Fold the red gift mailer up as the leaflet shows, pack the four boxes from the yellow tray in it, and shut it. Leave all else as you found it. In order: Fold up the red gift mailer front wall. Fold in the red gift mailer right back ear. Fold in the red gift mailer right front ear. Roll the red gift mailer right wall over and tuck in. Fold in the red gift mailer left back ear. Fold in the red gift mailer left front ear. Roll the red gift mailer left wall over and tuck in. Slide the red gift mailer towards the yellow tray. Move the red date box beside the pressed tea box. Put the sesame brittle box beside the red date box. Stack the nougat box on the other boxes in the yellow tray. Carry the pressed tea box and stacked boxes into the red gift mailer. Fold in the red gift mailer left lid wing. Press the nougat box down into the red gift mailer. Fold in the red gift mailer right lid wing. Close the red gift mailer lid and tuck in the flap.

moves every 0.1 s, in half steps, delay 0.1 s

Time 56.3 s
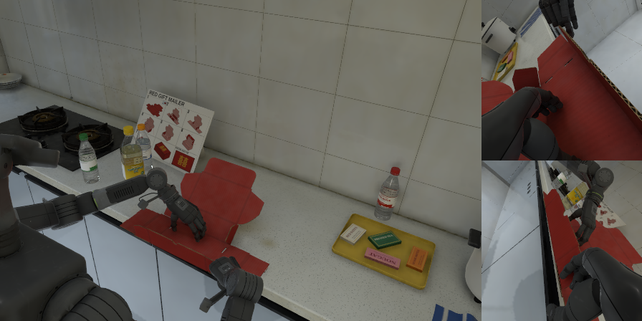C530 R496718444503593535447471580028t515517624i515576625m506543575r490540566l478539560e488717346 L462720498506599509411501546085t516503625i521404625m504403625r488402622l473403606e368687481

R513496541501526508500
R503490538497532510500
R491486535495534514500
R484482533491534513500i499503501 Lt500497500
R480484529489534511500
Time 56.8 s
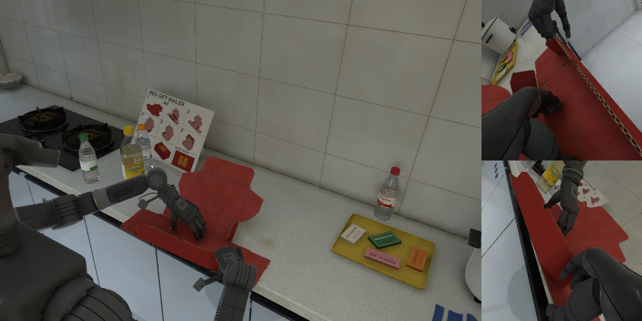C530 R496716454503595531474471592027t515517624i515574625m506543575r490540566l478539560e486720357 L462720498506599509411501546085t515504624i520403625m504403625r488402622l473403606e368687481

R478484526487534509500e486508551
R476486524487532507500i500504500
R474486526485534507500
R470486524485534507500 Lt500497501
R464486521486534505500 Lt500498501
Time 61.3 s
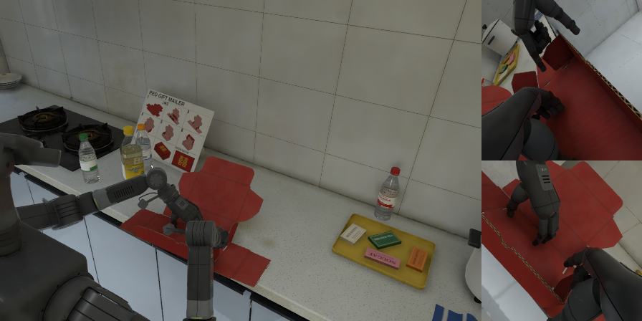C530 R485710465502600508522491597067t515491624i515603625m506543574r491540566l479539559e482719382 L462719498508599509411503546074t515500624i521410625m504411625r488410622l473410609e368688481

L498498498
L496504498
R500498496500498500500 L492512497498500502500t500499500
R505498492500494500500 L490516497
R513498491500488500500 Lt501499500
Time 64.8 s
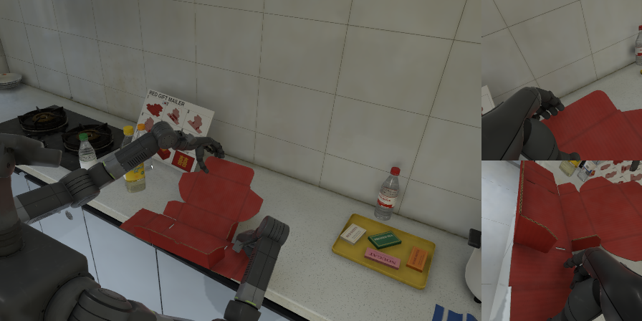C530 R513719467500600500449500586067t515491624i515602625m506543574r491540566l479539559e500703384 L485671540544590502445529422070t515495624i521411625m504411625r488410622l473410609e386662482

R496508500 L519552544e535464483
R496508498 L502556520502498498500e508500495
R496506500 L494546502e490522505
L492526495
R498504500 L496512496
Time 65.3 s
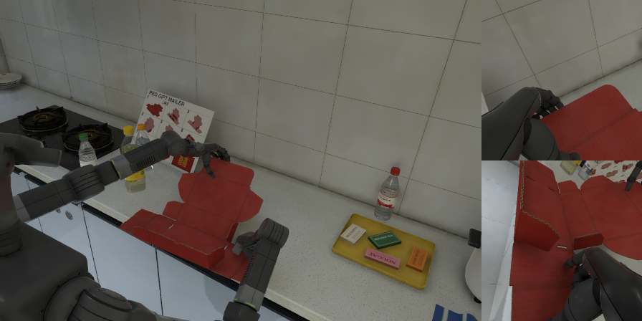C530 R513720467500600500449500586068t514490623i515602625m506543574r491540566l479539559e500703384 L487682545544590504447530421072t515495624i521406625m504411625r488410622l473409609e388660481

Ri501501500 Li500506501
R498504498t501502501 Li499507501
L495494488t500494500i500504500m500504500r500504500l499500500
L488478469t500488500i500502500m500510500r500510500
Rt501502501i500501500 L482464450t500487500m500512500r500511500
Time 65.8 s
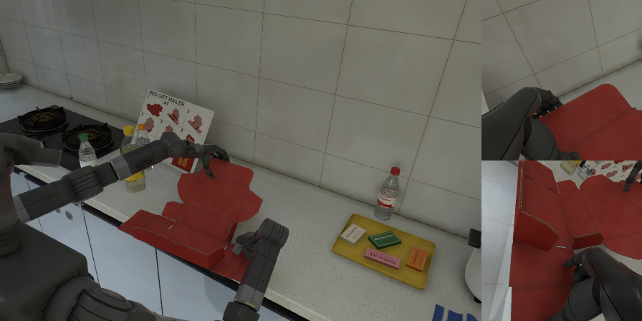C530 R513720467500600501449499586068t515490624i515602625m506543574r491540566l479539559e500703384 L487681544544589505447530421068t515492624i521406625m504413625r488412622l472409609e387661481

L478458442t500489500m500512500r500512500
Rt501503501 L478458440t500490500m500497500r500512500
L481460438t500491501r500499500
L479462436t500492501
L476464440t500491500e475496512
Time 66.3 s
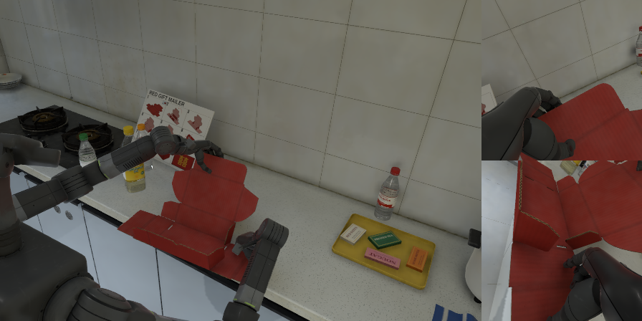C530 R513720467500600501449499586067t514490624i515602625m506543574r491540566l479539559e500703384 L481669529544589505447531421047t515474625i521408625m504416625r488422622l472409609e376664486

L477468438t500499499i500505501m500503500l501500500
L477468436t501488495i500512500m500508499r500502499l501501500
Rt502503501i499502500 L475474438t503475489i500520499m500512498r500504499
L474480442t504465482i500523497m500513497r500506499l500502501
L474488448t503475487r500503500l500503501
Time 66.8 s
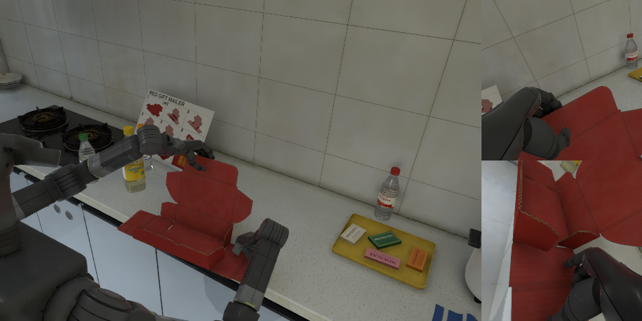C530 R513720467500600500449500586068t515491624i515603624m506543574r491540566l479539559e500703384 L475662513544589504447530421004t518447615i521428624m504428623r488424621l473411609e371665488

Rt502503501 L473492460t502485494i499514497m500510499r500505500
L476494472t500492498i499515496m500508499r500505500l500501500
L485496489t500491497i500517496m500508499
Rt502503501 Lt500489494i500519494m500509497r500504499
Ri500499501 Lt500488493r500504499l500501500
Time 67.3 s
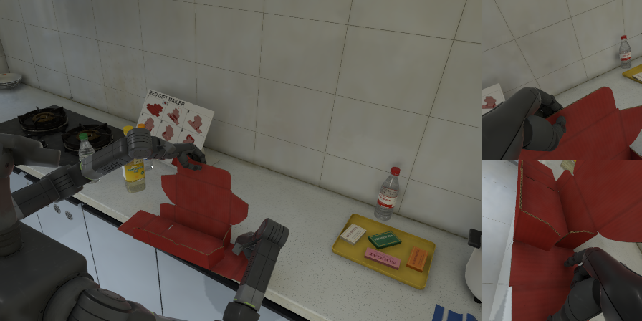C530 R513720467500600500448500586067t515491624i515604624m506543574r491540566l479539559e500703384 L471661506545589504446530421000t519441614i521430625m504433624r488431621l473413610e368666489

L496502502t500487493i499519494m500509497
Li499520494r500503500
Ri500499500 L496506502m501510497l500501500
Ri500499500 L496508504
Ri500499500 Lt500487491i500522493m501512496r500503500
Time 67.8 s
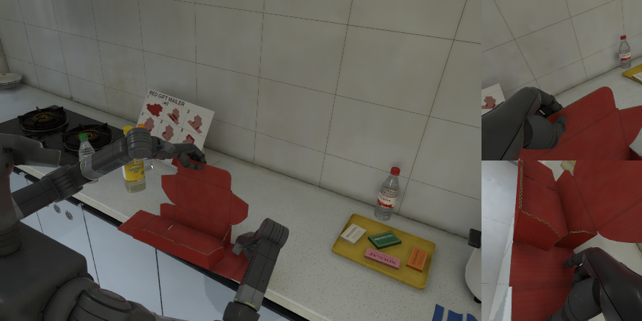C530 R513720467500600500448500586067t515491624i515603624m506543574r491540566l479539559e500703384 L471661506545589504446531421000t519440615i520429625m504433625r488435620l473415610e368666489

Ri500498500 L496510504
Rt503503501i500496501
Ri500495501
Ri500494502 L494512504
Ri500492502
Ri500491502
Ri500490502 L496512504
Ri500490502 Lt498487492m500512495r500503500l500501500
Rt502504501i500490502
Ri500489502
Lr500501500
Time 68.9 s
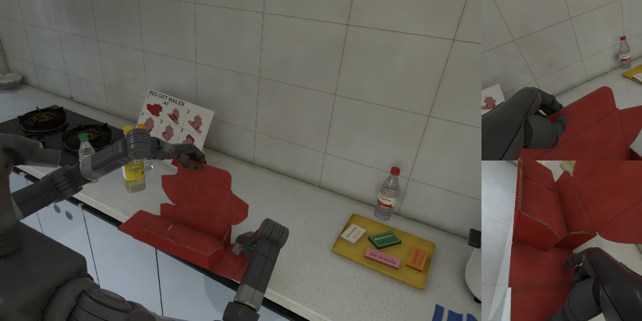C530 R513720467500600501448499586065t515490624i515598625m506543574r491540566l479539559e500703384 L471661506545589505446531422000t520440615i521429625m504433625r488436621l473416610e368666489

Ri501490502
hold
Rt501504501
hold
L498512502
Lt497488492m500513495r501500500l500501500
hold
L498512502
Rt500504501i501492502 Lr500502499
Rt500505501
Ri502492501
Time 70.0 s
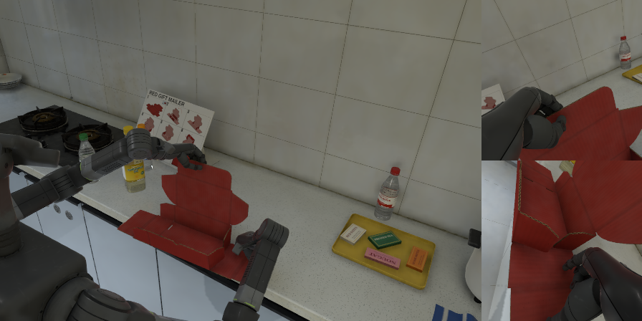C530 R513720467499600501449498586063t516492624i515596627m506543574r491540566l479539559e499703384 L471661506545589505446531422000t519440615i521429625m504433625r488435621l473417610e368666489

Ri502493501
Rt500503500i502494501 L498510502t497488492r500503499
R496508494496502498500 L498508502498502502500
R495508490496506498500 L500506500498504502500
R491508483498508500500 L502506500498506502500
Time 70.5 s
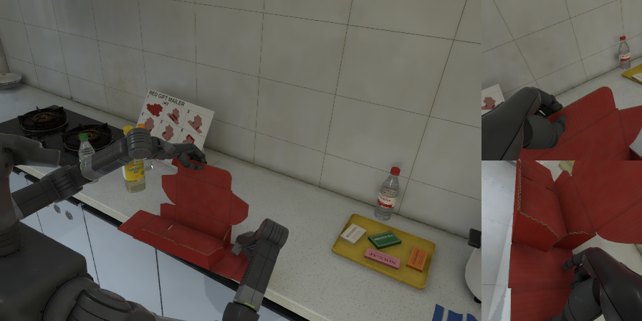C530 R513720467500600501450499587062t515493624i515597626m506543574r491540566l479539559e499703384 L471661506545589504446531422000t519440615i521429625m504433625r488436621l473417610e368666489

R489508481498508500500 L504506498498508502500
R490508479496508500500i501494501 L504506496498510502500t497487491m501513494r500501500
R491508481496508500500t503501500 L506506494498510502500
R493508483496508500500t503501500 L506510496500508502500
R493510485 L506510494500508500500t497486490m501512495r500499500
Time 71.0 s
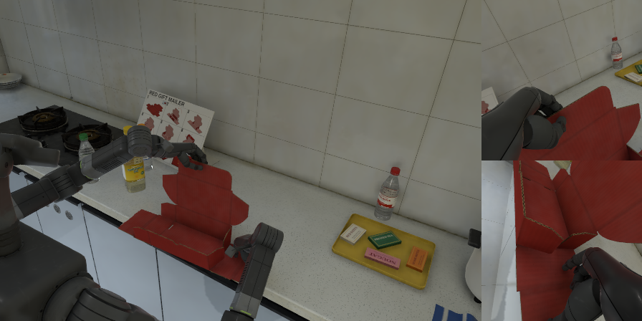C530 R511720464500600501457499590059t515495624i515595626m506543574r491540566l479539559e499706380 L472661506544590500440530425000t519441615i521429625m504434624r488436621l473417610e368666489

R495508490498502500500
L504510496
Li500521493r500502499
hold
Rt503500500
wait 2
L504512496
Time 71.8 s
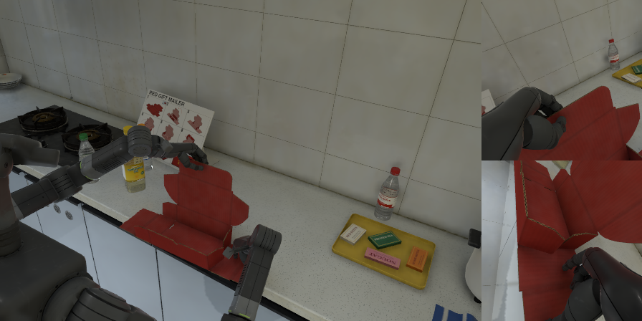C530 R510720463500600502458499591059t516495624i515595626m506543574r491540566l479539559e498707378 L472661506545589500439531427000t518441615i521429625m504434624r488437620l473417610e368666489

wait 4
L502512496
L498512498t497485489
L496512500
hold
hold
L498512500498500504500
hold
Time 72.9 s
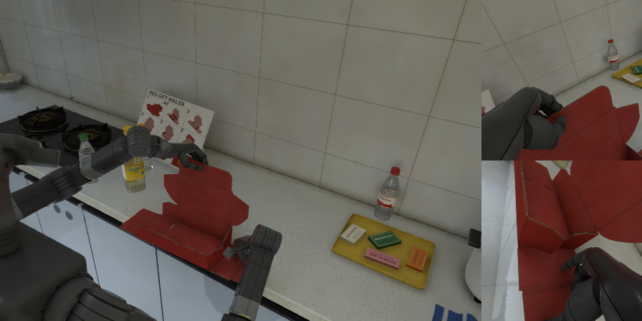C530 R510720462500600502458499591059t516495624i516595626m506543574r491540566l479539559e498707378 L472661506545589500439531427000t519441615i521429625m504434624r488437620l473417610e367667489

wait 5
Lt496484489r500500501
Ri501494501
hold
Rt501500500 Li499520494r500498500
hold
hold
Lt495485489r500503499
Lr500505499
R500498494
R505478490 Li500521494r500499500
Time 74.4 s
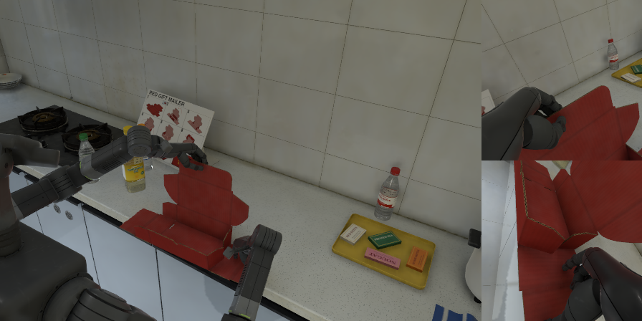C530 R510720462500600501458499591059t516495624i516595626m506543574r491540566l479539559e498707378 L472661506545589500439531427000t519440615i520429625m504434624r488437621l473417610e367667489

R510456477500502500500t500498501 Lr500496501
R515442455506506502500t499496500i499505499
R517450431512508505500i499511498e506508448 Lr500502499
R519466409518512507500t499498500i499511498e494524421
R524486399521512510500e481532404 Lr500505499
